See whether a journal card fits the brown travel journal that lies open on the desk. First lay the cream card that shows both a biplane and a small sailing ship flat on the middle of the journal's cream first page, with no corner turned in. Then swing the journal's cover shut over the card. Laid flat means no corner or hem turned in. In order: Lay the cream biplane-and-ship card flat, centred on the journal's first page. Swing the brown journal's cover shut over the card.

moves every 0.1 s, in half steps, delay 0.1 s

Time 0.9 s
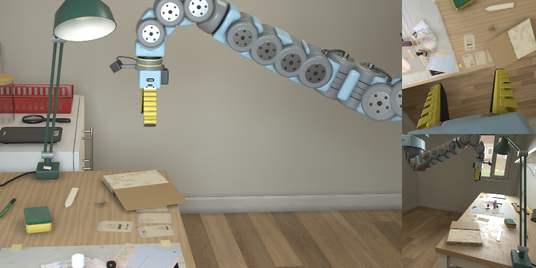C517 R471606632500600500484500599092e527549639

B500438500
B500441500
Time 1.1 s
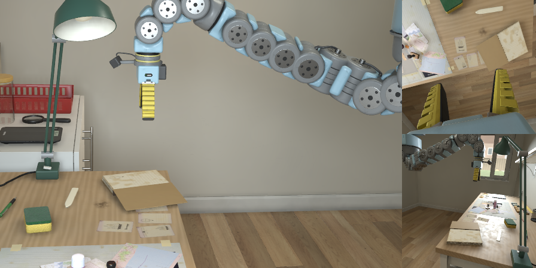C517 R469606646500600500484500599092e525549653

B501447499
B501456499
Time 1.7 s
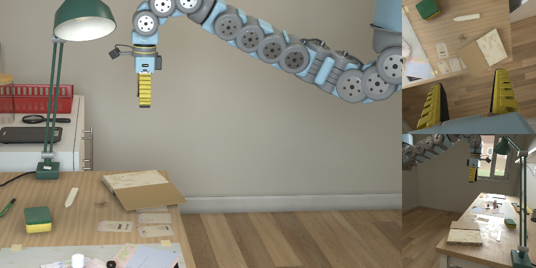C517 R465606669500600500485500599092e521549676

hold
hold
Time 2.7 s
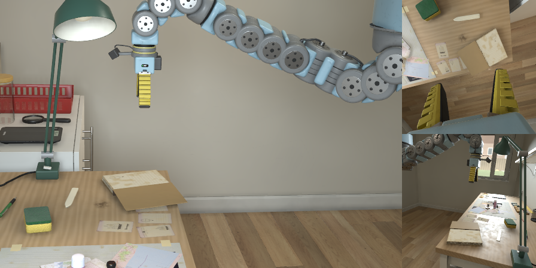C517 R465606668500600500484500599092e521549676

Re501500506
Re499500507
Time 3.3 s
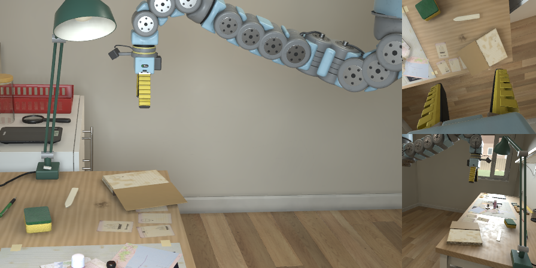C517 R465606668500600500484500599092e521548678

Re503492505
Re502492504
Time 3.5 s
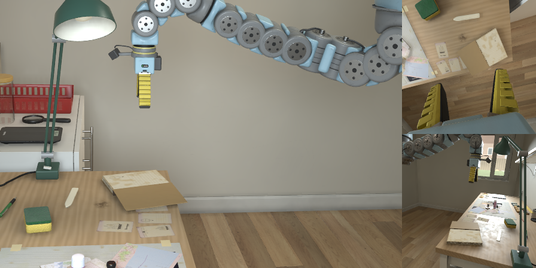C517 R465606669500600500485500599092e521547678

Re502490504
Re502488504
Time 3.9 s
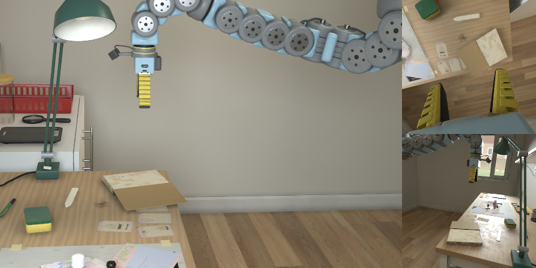C517 R465606668500600500484500599092e521544678

Re502486504
hold
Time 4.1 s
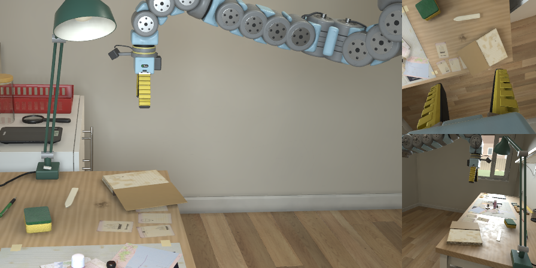C517 R465606669500600500484500599092e521542679

Re501490502
R502500499e501486502
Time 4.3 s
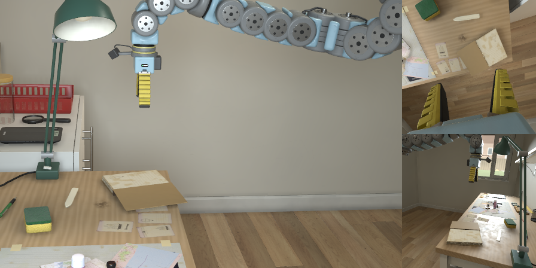C517 R465606668500600500484500599092e521541679

hold
Re501490502
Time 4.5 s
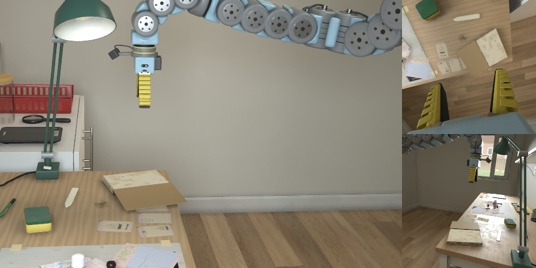C517 R465606668500600500484500599092e521539678

hold
hold
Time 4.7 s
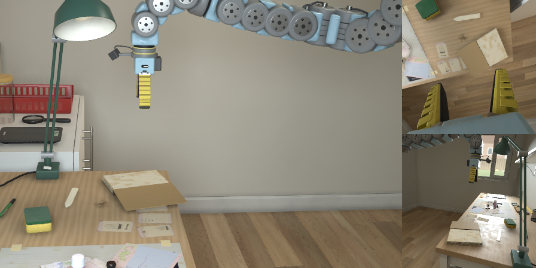C517 R465606668500600500484500599092e521538678

R500498500
hold
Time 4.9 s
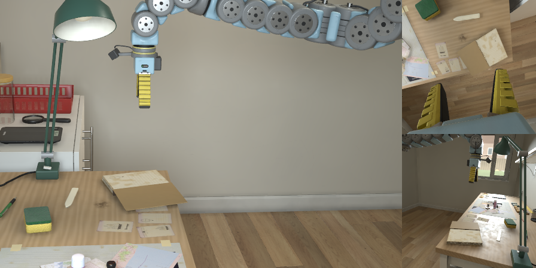C517 R465606668500600500484500599092e521538679

hold
hold
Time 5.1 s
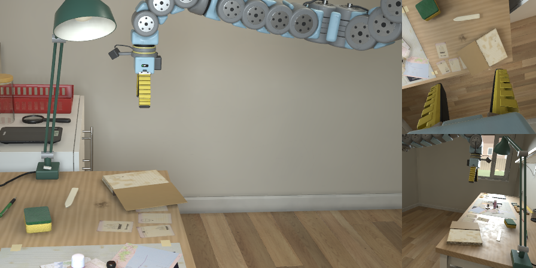C517 R465606668500600500484500599092e521538679

R503514487500496500496
R506530472498490501484
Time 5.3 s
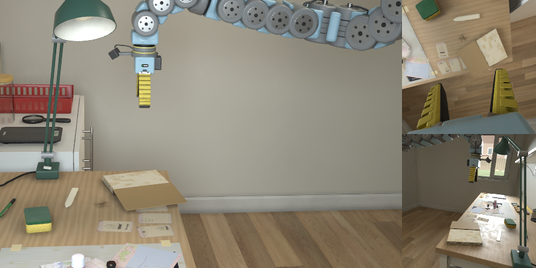C517 R465607668500600500483500599092e521539678

R512550453499482503500
R513562442498476505478
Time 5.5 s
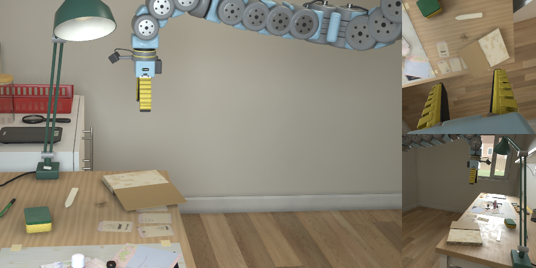C517 R466613663499600500477500597076e522542676

R516570434497470504500
R516572434496466504480
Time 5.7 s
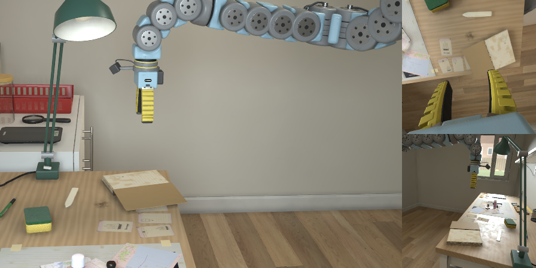C517 R468618657498600499469501595062e523547672

R518574430496466504500
R518578430496466506480
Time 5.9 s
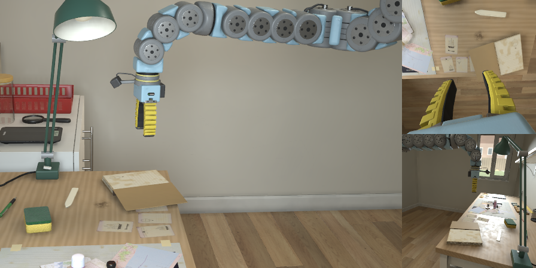C517 R469626650497600497457502590048e525551668

R516572434496466506500
R514570439496466506492
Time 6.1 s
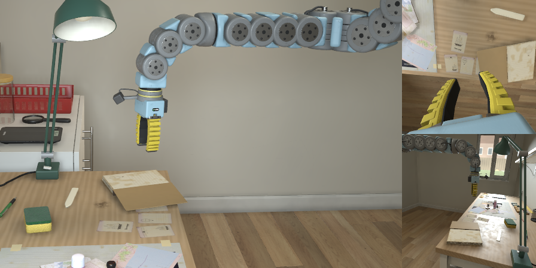C517 R471635642496600496446502584033e525556664

R514576444496466506500
R514582444496466506500
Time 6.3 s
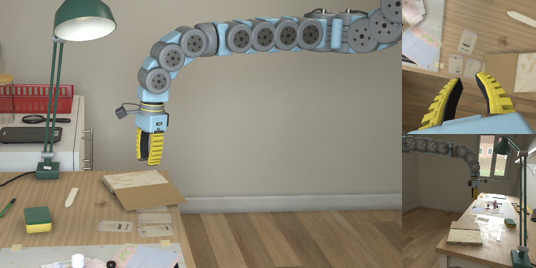C517 R472643636495600494436501577031e526561660

R513586446498468505500
R510586450498472505500
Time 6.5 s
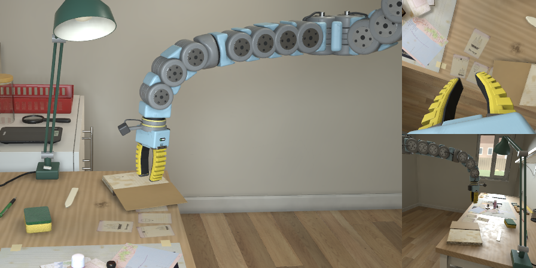C517 R474652630494600492426501568031e526567656

R511572459497480504500
R510556470497486504500
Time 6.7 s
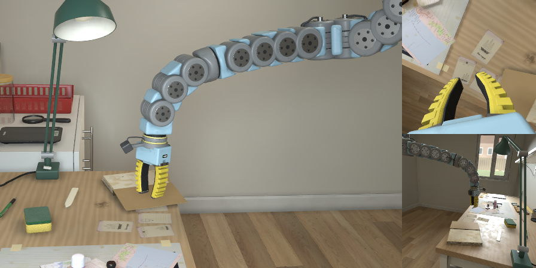C517 R475661625494599491420501560031e526573652

R504530485
hold
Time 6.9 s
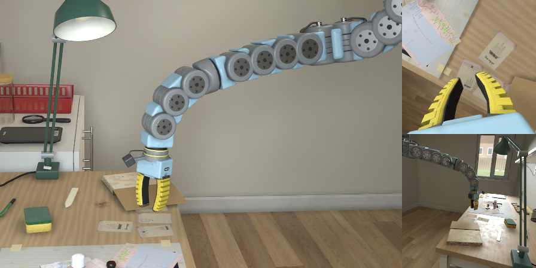C517 R476667622494599490418501557031e526576650

hold
hold
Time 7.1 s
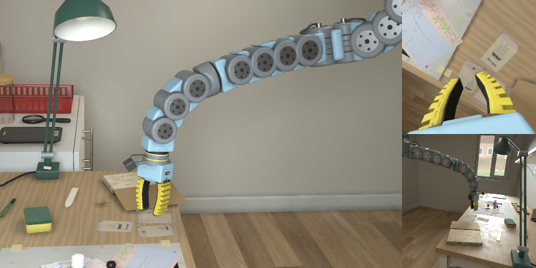C517 R476667622493599490418500557031e526576651

R499526503
R496548506
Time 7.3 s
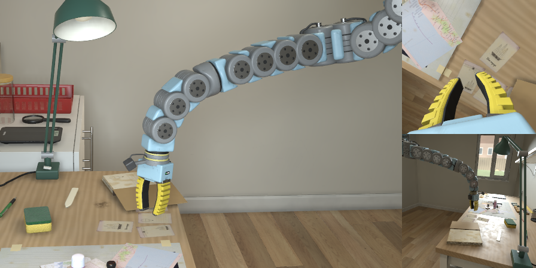C517 R476667622493599490418500557031e526578650

R500556504
R497548504
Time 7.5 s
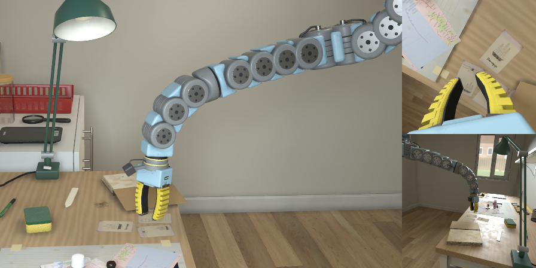C517 R476674623494599490418501557031e526584649

R498538501
R503532501
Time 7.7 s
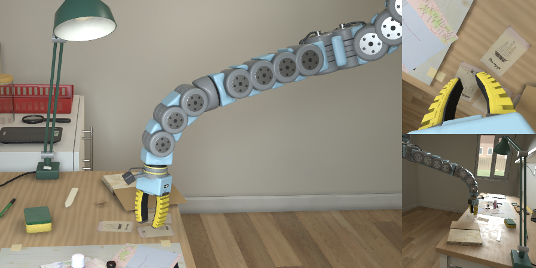C517 R475678623493599490418501557031e527588648

R508518503502500499500
R518506504504502498500e508500503
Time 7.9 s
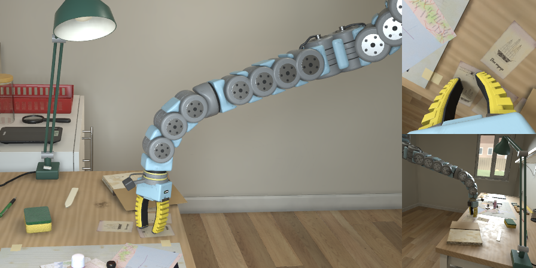C517 R476681623494599490418500557031e527589648

R537508506505506497500
R551508508508508494500
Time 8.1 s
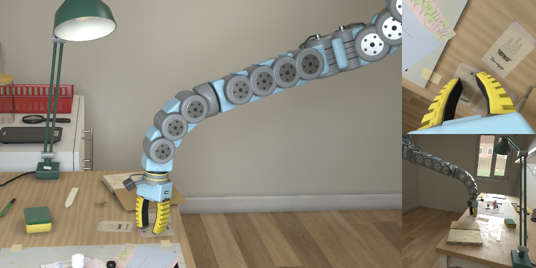C517 R477681623494599491418500558031e529588649

R557508511509510491500
R560508512509510491500
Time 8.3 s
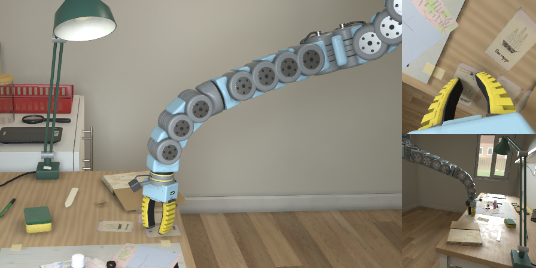C517 R483681624495600495420499560031e529584649

R554508513507508492500
R541508511506506495500
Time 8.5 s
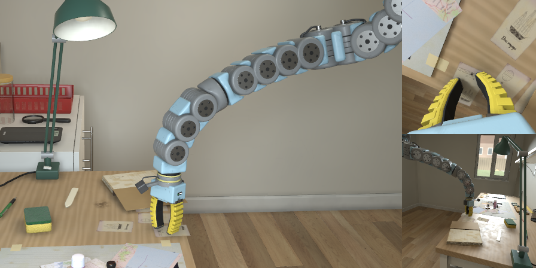C517 R490681626498600499423499563031e530581649

R526508507
hold
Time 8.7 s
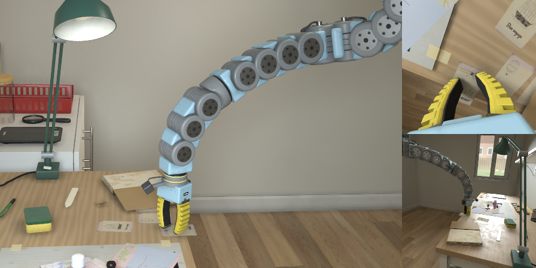C517 R492681626499600500423499564031e530579649

hold
hold
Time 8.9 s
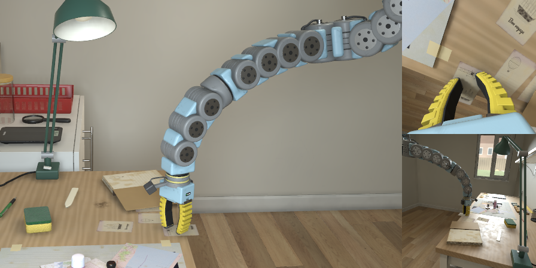C517 R492681626499600500424499564031e530579649

R509490500
R510476497
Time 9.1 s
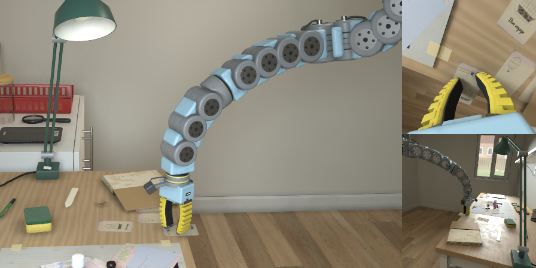C517 R492681626499600500424499564031e530578649

R504474489507500510500
R503486480516500519505
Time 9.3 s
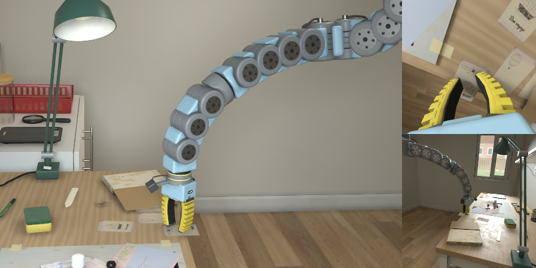C517 R493678626498600501424498565031e531574647

R511494472521500523500
R513494473522500527508
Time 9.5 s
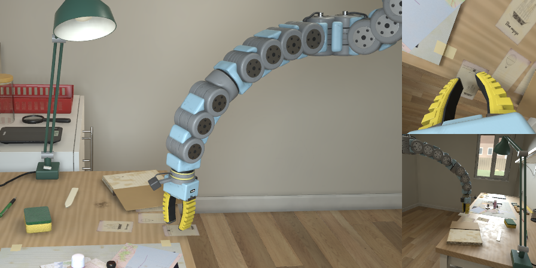C517 R494677623490599508424487564035e533570638

R518494478522500527500e535472397
R519492479524500526503e542488405
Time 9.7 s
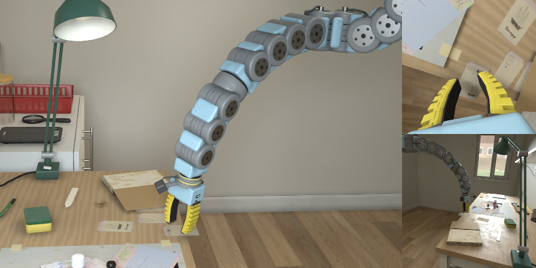C517 R496676620480597516426474562040e537567627

R520490481525500528500
R522496482523500529500
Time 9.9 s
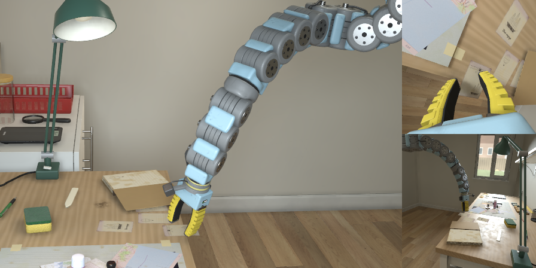C517 R498675618468591527430458558044e543567619

R524496486523500529500e553528442
R526496489525500528505e552528438
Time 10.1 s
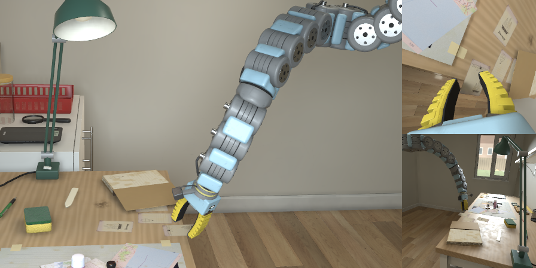C517 R500675617461586532434449555044e549570613

R525498492525500528500e547538447
R524502499523500529500e543550460
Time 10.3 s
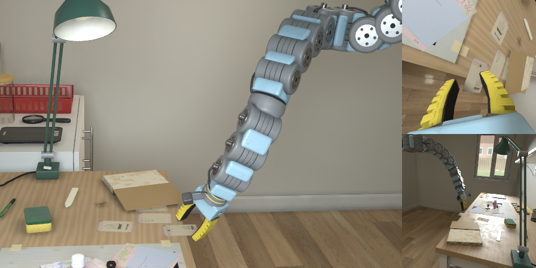C517 R503674615452578540440438550050e554574607

R522508504523500529500e538562474
R520514508525500528500
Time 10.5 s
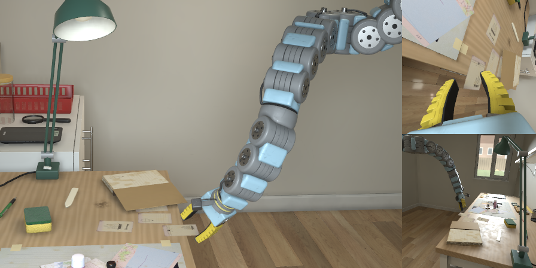C517 R505675615444570545447428545050e558580604

R518520513525502528500
R517522516522502527500
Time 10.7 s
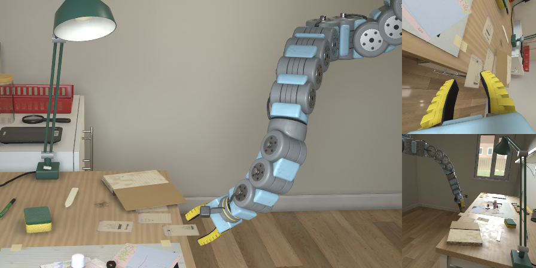C517 R507676616438559551454419538050e561588603

R516520519518500522500
R513516521513500516500
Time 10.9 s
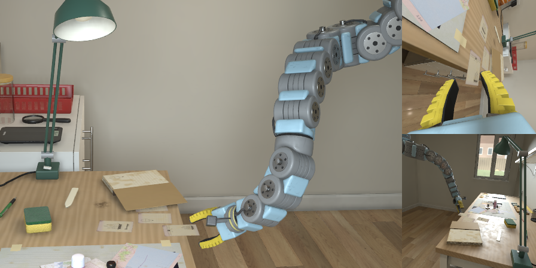C517 R509679618433549555462413532050e564596602

R507508514509500509500
hold
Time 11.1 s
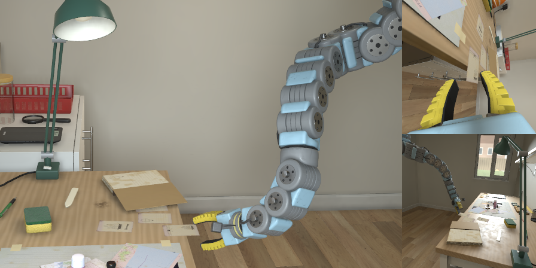C517 R510680620430543557467410527050e565600602

hold
hold
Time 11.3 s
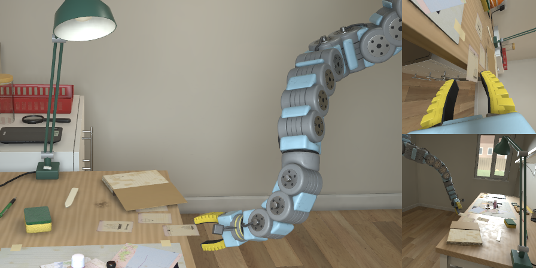C517 R510680620430542558467409527050e565600602

R490502512
R479502520
